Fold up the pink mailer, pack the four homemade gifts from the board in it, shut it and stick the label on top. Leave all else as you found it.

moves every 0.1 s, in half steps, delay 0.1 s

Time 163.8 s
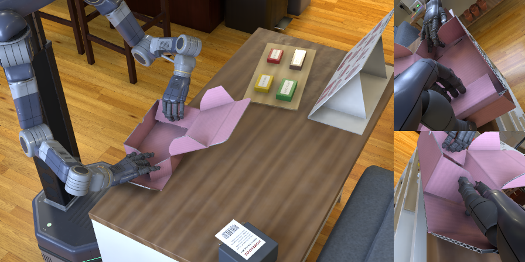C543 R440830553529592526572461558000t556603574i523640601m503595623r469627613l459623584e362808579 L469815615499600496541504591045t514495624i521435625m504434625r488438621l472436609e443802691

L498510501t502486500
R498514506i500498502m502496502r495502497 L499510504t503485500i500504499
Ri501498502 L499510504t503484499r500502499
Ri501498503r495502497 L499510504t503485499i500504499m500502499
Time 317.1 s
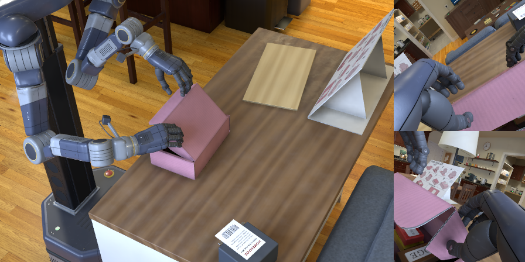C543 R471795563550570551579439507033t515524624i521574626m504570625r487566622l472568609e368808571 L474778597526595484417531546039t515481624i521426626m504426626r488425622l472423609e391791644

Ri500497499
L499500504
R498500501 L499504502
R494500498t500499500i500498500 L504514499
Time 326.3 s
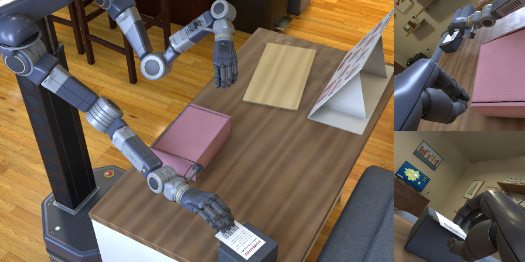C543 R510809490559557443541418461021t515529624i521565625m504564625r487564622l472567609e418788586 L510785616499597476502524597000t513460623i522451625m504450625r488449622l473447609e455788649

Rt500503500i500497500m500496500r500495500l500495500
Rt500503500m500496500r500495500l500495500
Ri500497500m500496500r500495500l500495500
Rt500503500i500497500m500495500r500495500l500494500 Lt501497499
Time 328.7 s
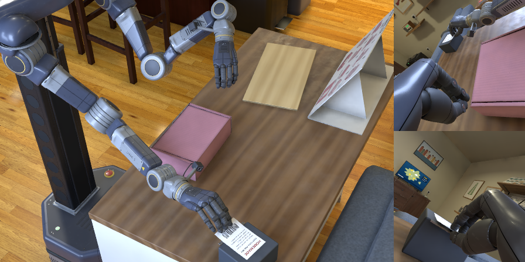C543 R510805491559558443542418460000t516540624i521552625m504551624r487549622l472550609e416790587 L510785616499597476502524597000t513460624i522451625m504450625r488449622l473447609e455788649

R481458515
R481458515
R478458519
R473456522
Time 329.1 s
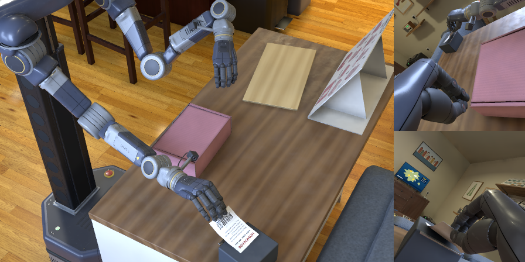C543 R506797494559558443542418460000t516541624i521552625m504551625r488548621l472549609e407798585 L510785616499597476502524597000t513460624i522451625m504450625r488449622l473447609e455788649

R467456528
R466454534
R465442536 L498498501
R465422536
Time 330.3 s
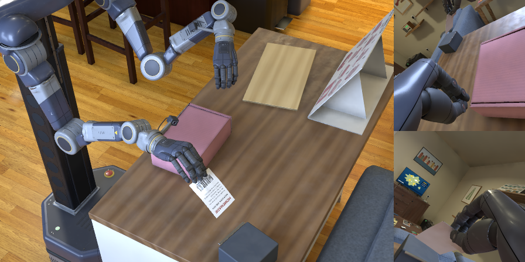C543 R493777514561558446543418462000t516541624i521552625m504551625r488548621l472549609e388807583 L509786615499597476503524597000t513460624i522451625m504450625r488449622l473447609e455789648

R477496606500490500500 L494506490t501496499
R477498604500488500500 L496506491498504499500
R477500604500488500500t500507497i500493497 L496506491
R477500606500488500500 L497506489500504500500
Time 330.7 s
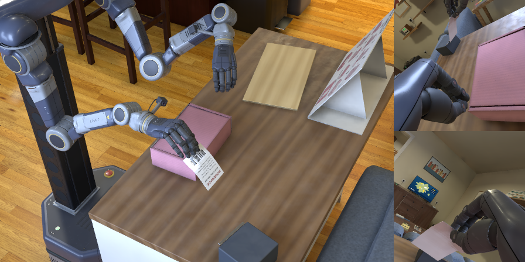C543 R488777537566557451546418466000t516541624i521552625m504551625r488548621l472549609e379811591 L509787612498597475505525597000t513460624i522451625m504450625r488449622l473447609e454789648

R477498606500488500500 L495506488
R477498604500488500500i499495498 L494504490500502500500
R478498602500490500500 L494506490500504500500
R481502598500490500500 L496506491
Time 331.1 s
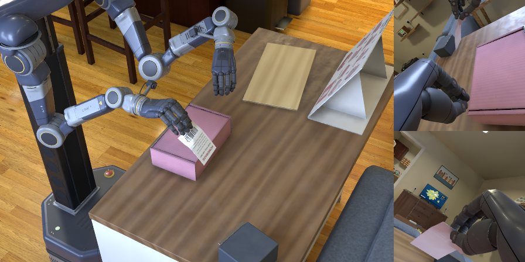C543 R484776558569557456548418469000t516540623i521551625m504551625r488548621l472549609e371812596 L508789610498597476507524597000t513460624i522451625m504450625r488449622l473447609e454789648

R486506594500492500500 L496506491501502498500
R495512586500494500500 L496506491501504498500
R501518577 L497506489500504500500
R507524572 L495506488500504500500
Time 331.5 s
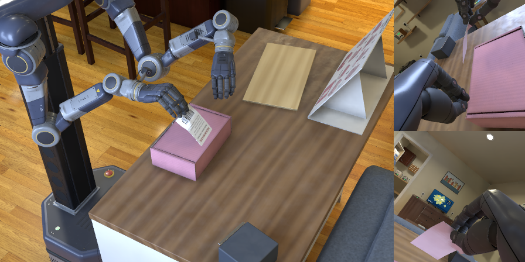C543 R481778578572557460550418472000t515540623i521552625m504551625r488548621l472549609e365813597 L508790608497597476510524597000t513460624i522451625m504450625r488449622l473447609e453789648

R507522564 L494504490
R504512538 L495502495
R501504513500498500500
hold
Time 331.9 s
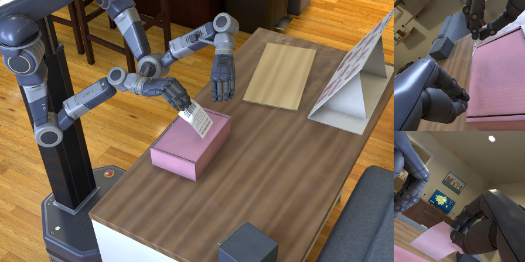C543 R483782589572557460550418472000t515540623i521552625m504551625r488548621l472549609e366813597 L507791606497597476512524596000t513459624i522451625m504450625r488449622l473447609e453789648

hold
hold
hold
R498500501
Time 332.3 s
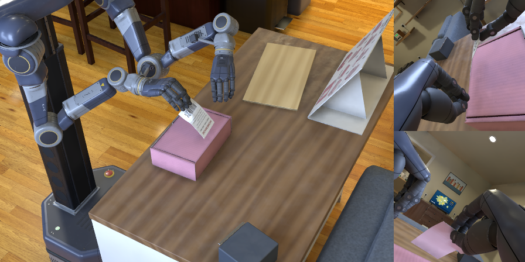C543 R483782589572557460550418472000t515540623i521552625m504551625r488548621l472549609e366813597 L507791606497597476512524596000t513459624i522451625m504450625r488449622l473447609e453789648

R498502501
hold
hold
hold
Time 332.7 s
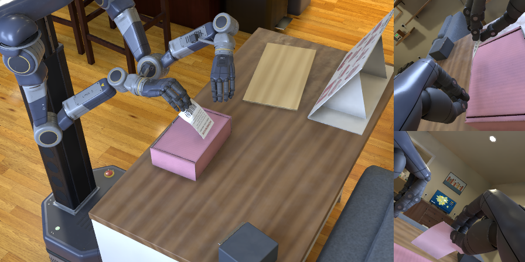C543 R483783589572557460550418472000t515540623i521552625m504551625r488548621l472549609e366813597 L507791606497597476512524596000t513459624i522451625m504450625r488449622l473447609e453789648

R499502502497506503500
R501504502495510505500
R501504504493512504500
R501508504493512502500
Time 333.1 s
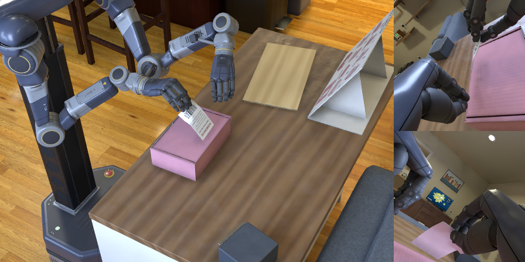C543 R483784589568557454550418472000t515540623i521552625m504551625r488548621l472549609e369813597 L507791606497597476512524596000t513459624i522451625m504450625r488449622l473447609e453789648

R497520503496506501500
R493532502
R486536506
R480532511
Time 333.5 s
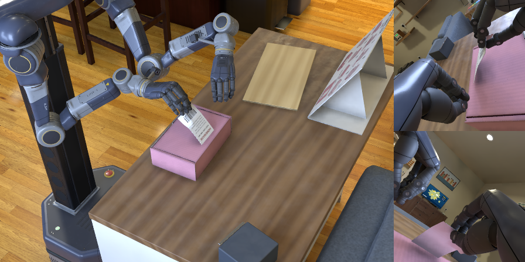C543 R482790590566557451550418472000t515540623i521552625m504551625r488548621l472549609e366813597 L507791606497597476512524596000t513459624i522451625m504450625r488449622l473447609e453789648

R478532512
R478534512
R482536512
R485536510
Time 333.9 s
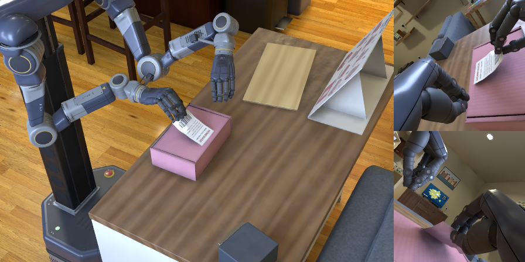C543 R478798592566557451550418472000t515540623i521552625m504551625r488548621l472549609e359813597 L507791606497597476512524596000t514459624i522451625m504450625r488449622l473447609e453789648

R486538506
R488536505 L495502495
R493522502t499507498m500497498 L482512466500502500500
L466522435502504499500
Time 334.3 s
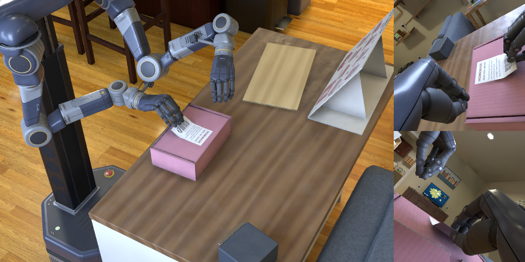C543 R476805593566557451550418472000t515540623i521551625m504551625r488549622l472549609e356812597 L506793602497597476512524596000t514459624i522451625m504450625r488449622l473447609e451790647

L459526422504504499500
L461528423506504500500
R498498499500502500500 L466530435507502498500
L472530451509502498500e479500486
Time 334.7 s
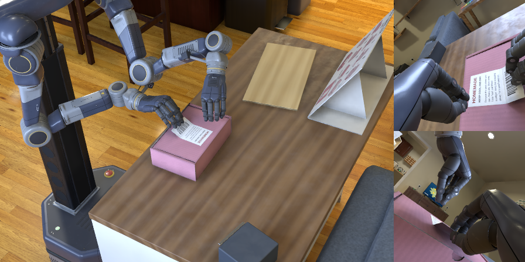C543 R476805593566557451550418472000t515539624i521551625m504551624r488549622l472549609e356812597 L498799586497598481515519597000t514459624i522451625m504450625r488449622l473447609e446791644

Ri500496499m500498499r500497498 L480530467507500498500
L488528478505500497500
L493526490
Rt500509497i500497498 L494520498
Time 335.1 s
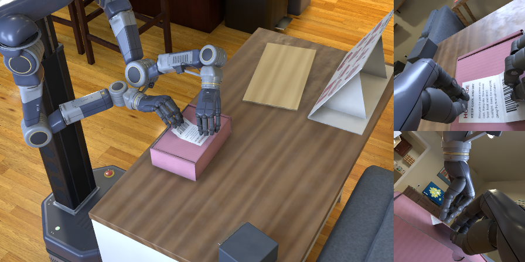C543 R476805593566557451550418472000t515539624i521551625m504551624r487549621l472549609e356813597 L495806580498599486516514598000t514459623i522451625m504450625r488449622l473447609e443792643

R498500501 L487512509500500500500
R498502501 L477510514t502483493i499507497m500504498
R498504501i500496499r501497499 L471510515t505470484i498515492m501509495
R498504501 L470508517t507463477i498519489m501511494
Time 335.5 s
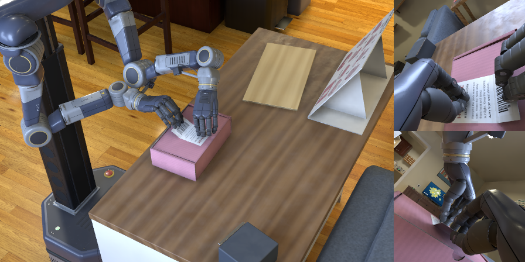C543 R475805593566557450550418472000t515539624i521551625m504551624r487549621l472549609e356812597 L492807582498599485516515598000t512455622i521452625m504450625r488449622l473447609e440794645

L470508519i499519489
R498502499 L473508515
L482508512t508467479i500520489
Lm500513493
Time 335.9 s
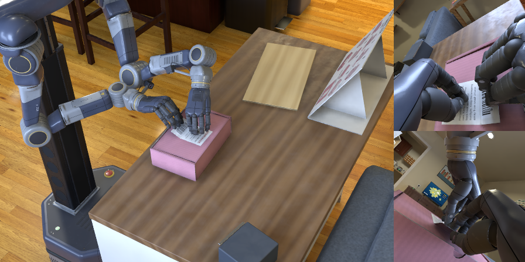C543 R475806593566557451550418472000t515539624i522551625m504551624r487549621l472549609e356812597 L487807585499599485516515598000t512452621i520451624m505448626r488449622l473447609e437797647

Lt509467480i499520489m500513493
hold
R500500500t499507498i499497499m500499500 L497506503t509467480i498520489
Rt500502500i500499500r500499500 Lt507474485i499516492m502510495
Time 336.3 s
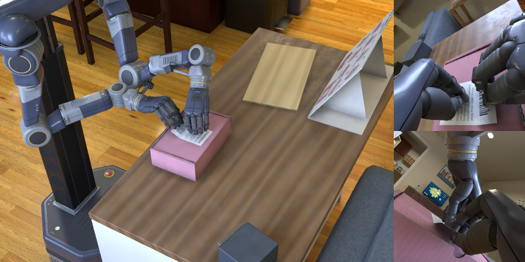C543 R475806593566557450550418472000t516539624i522551625m504551624r487549621l472549609e356812597 L487807585498599485516515598000t512450621i521452624m503448625r488449622l473447609e437797647

Rt500499500i500501500m500501500r500501500l500501500 Lt505482490i499511495m501508497
Rt500498500i500502500m500502500r500503500l500503500 Lt504490495i501506498m501506498
Rt500497500i500504500m500504500r500504500l500504500 Lt502499498i501502500m500504499
Rt500495500i500505500m500505500r500505500l500505500 Lt500506501i499496501m500501500
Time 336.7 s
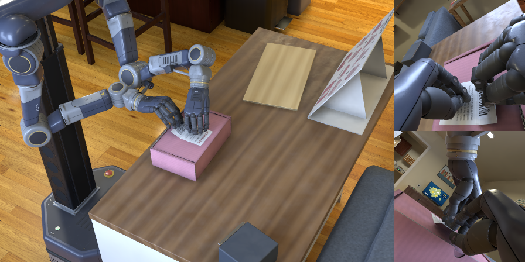C543 R475806593566557450550418472000t516538624i521553625m504553625r487551621l473552609e356812597 L487807585498599485516515598000t513451621i524453625m503448625r488449622l473447609e437797647

Rt499489500i500510500m500510500r500510500l500514500 Lm500501501
Rt499487500i500509500m500509500 Lm500500501
Rt499486501m500507501r500509500l500508500 Li501497501
Rt498486502l500504500
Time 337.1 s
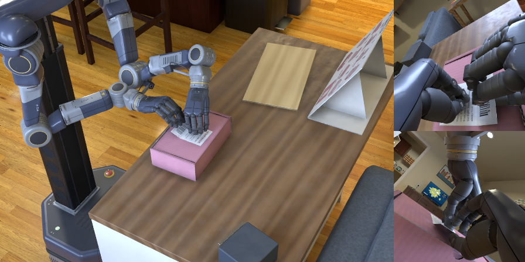C543 R476805593566557450550418472014t516534623i521563625m504563625r487561621l473565609e356812597 L487807585498599485516515598000t512454621i522453625m503449625r488449622l473447609e437797647

R495504505t498486502 Lt501502500
R492506506t498485502 Lt500502500i501497501
R490506507t498484502r500501500
R482506512 Li501497501
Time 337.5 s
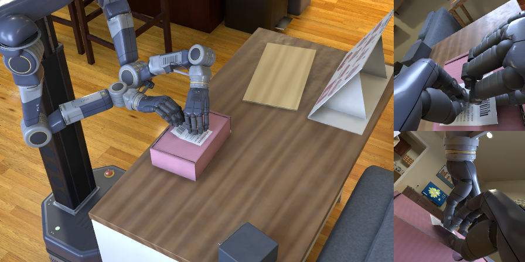C543 R475805593566556450549418472016t516532623i521564625m504564625r487564621l473567609e356812597 L487807585498599486516515598000t512455621i523452625m503449625r488449622l473447609e437797647

R475504516t497483502 Lm499498501
R470504519t497482502
R461506520502496501500t496482502 Lm499497502
R448512521504490499500t496482502
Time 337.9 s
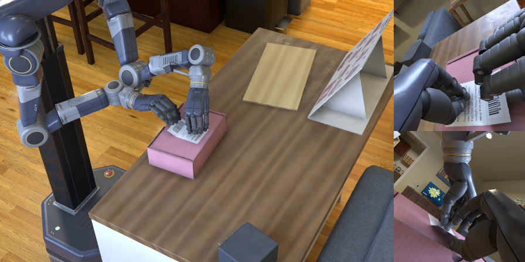C543 R471805595566557451549418472019t515530623i521564625m504564625r487565621l473567609e353812597 L487807585498599486516514598000t513455621i524450626m503450624r488449622l473447609e437797647

R441522517507486496500t498482502
R449542502507488498500 Lt500502500
R468548489505492497500t501505500
R490548483t502514499
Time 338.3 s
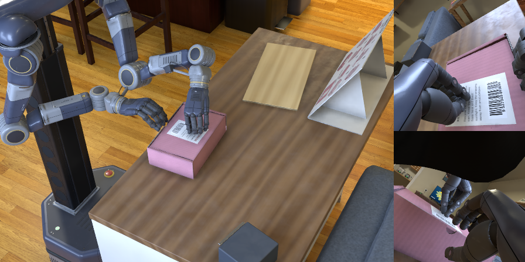C543 R460812597572557460550418472036t513514625i521564625m504566626r487565621l473567609e336808596 L487807585498599486516514598000t513456621i524450626m503450624r488449622l473447609e437797647

R506540479t502514499 L499506504
R510532480t501508499m500493499 L489506509
R509530484m500490499 L478508512
Rt500502500i499497500m500487498 L476508512t502486494i499508497m501504498
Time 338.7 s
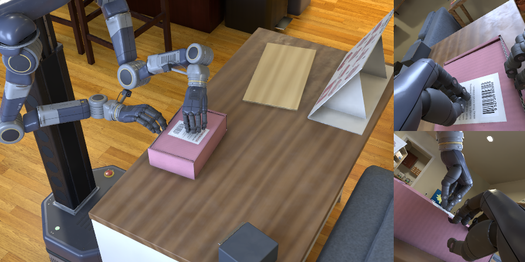C543 R460814595574555460548416474027t515528624i522567625m504574627r487565621l473567609e336807596 L485807587498599485516515598000t513457621i524450626m502448626r488449622l473447609e436798648

Rm500485497 L473508513t504472485i497516492m501508495
Ri499496500m500483497 L473506515t505469482i497517491m501510495
Rm500482496 L473504515t504480489i499512494m501507497
Ri499496500m500480496 L473504515t505488494i505505499m503506498
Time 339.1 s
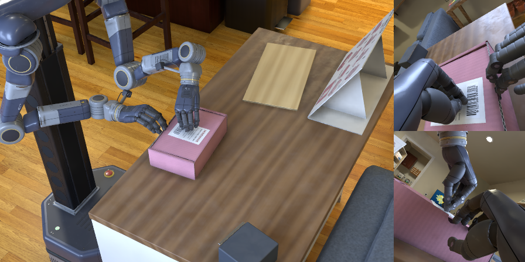C543 R460814595574554460547416474025t515529625i521566626m504573627r487565621l473567609e336807596 L478807590498599485516515598000t509451619i518455623m501447626r487449622l473447609e431802652

Rm500479495 L475506514t504496498i506500501m502504499
Ri499496499m500478494 L488504507t503505501i506496502m502502500
Rm501477493 L498504501t500506501i502495502m501501500
Rm502476492
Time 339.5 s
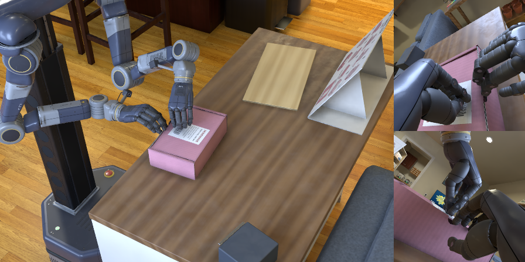C543 R460813595574554460547416474023t515529625i521564626m503571627r487565621l473567609e336807596 L474807592498599486516515598000t512453619i524453625m502447626r488449622l473447609e429804655

Rm502476492
R503528488t500496500i500502500m501480493r500504500l500505500 L502500499
R501510490t500490500i499510500m500486494r500510500l500510500 L502480501t499508502i500496501m500495501r500494500l499495501e503490482
R495490488504500509500i499512500m500487494 L505456504t499519502i499485502m499488501r500489500l498489501
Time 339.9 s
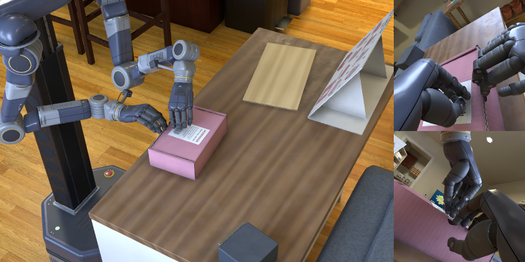C543 R460813595574554460548416474024t515527625i521564625m504570626r487566621l473570609e336808596 L474807593498599486516514598000t512457620i525449626m503448626r488449622l473447610e429804655

R481474480506492510500i499513500m500489494r500508501 L516448517500494500500t500525502i499479501m500480500r500478501l500483500
R464460473506484508500i500505500m500494497r500502500 L525452536498490499500t501519501i499482500m501486499r500483500l500484499
R454452462504478507500i501500500m500501499 L533458559496486501500t502510501i499488499m501489499r500488499l501489499
R453456452504474509500m500512504 L542464572494484500500t502503501i498495499l500493499
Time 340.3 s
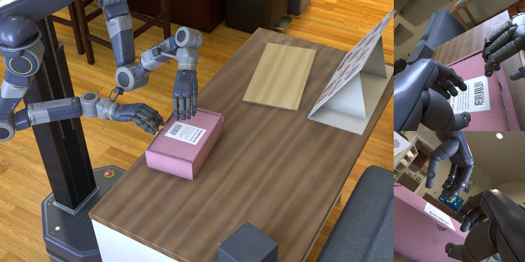C543 R454806588573561470557421477033t515519625i520576625m504559621r487575621l473577609e324802597 L480795600499599484509516598039t512482622i523427627m503428626r488427622l472427610e434800650

R463464448502476507500m500514504e452464487 L542472566494484498500i498498499
R473472447501478504500i500499500m500511504e466470435 L537478554498486499500t501499501r500499500l500498500
R480476445501480504500e475462395 L533480547498488501500
R480474436502482507500m500502501e478442371 L532480548496488501500e534498520
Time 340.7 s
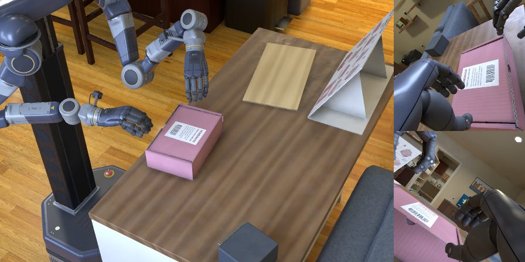C543 R448800579574565482564424486039t515519625i521575625m504573625r487575621l473577609e317796591 L488790612501598481499519598042t513482624i522426626m503425625r487425621l472423609e438799651

R480474432502480507500m500501500e481420366 L535478553496486499500m501500500e545508546
R483470433501480504500 L536478558496486499500t501499501e549508555
R483472441501482504500 L531480552496488501500e540504549
R482476451501484504500 L527484545498490501500e533500538
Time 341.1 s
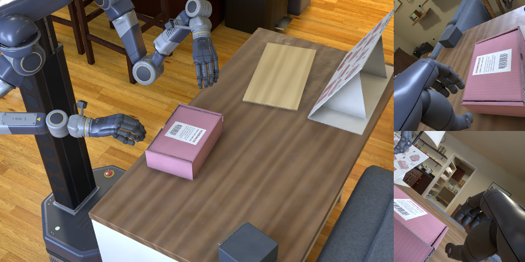C543 R444794564572569495569428496040t515519625i521574625m504574626r487575621l473577609e312779562 L496785623503598478489522597041t514481624i521425626m504425625r487425621l472423609e447800659

R481478457499486502500e489448474 L524484540498490499500e528498533
R480480459499486502500e489482501 L523484538496490499500e527498530
R485490473501492504500e493504510 L516488525e517498521
R493500490 L505496512
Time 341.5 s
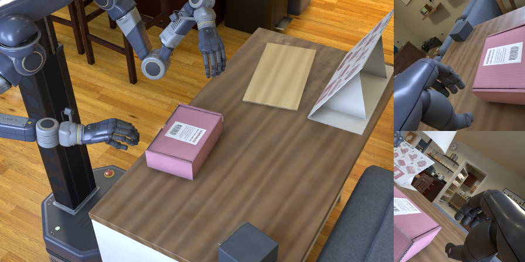C543 R440790555570572504572430504040t515519625i521574625m504574625r487575621l473577609e309767556 L501781631505597476482524595040t514481625i521425626m504425625r487425621l472423609e454800668

hold
hold
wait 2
R499498504
R498498506
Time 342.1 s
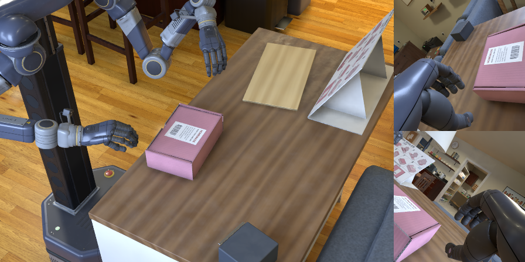C543 R440790554570572504572430503040t515519625i521574625m504574625r487575621l473577609e309767557 L501782631505597476482524595040t514481625i521425626m504425625r487425621l472423609e454800668

hold
hold
hold
hold
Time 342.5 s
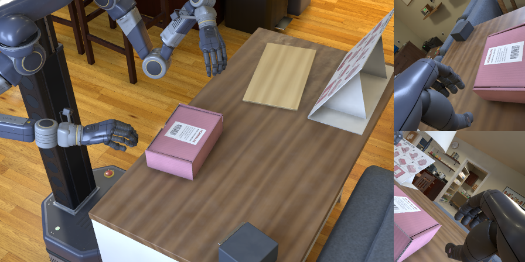C543 R440790555570572504572430503040t515519625i521574625m504574625r487575621l473577609e309767557 L501782631505597476482524595040t514481625i521425626m504425625r487425621l472423609e454800668

hold
hold
hold
hold
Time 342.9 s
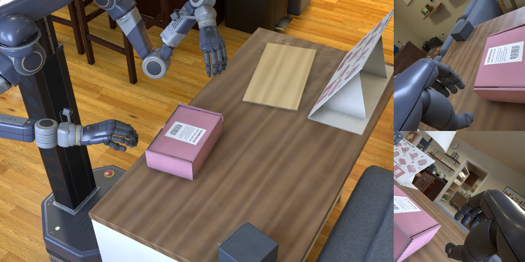C543 R440790555570572504572430503040t515519625i521574625m504574625r487575621l473577609e309767557 L501782631505597476482524595040t514481625i521425626m504425625r487425621l472423609e454800668

hold
hold
hold
hold
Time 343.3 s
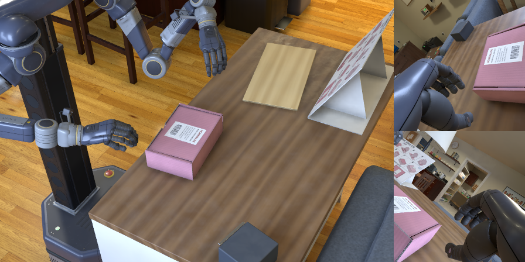C543 R440790555570572504572430503040t515519625i521574625m504574625r487575621l473577609e309767557 L501782631505597476482524595040t514481625i521425626m504425625r487425621l472423609e454800668

done
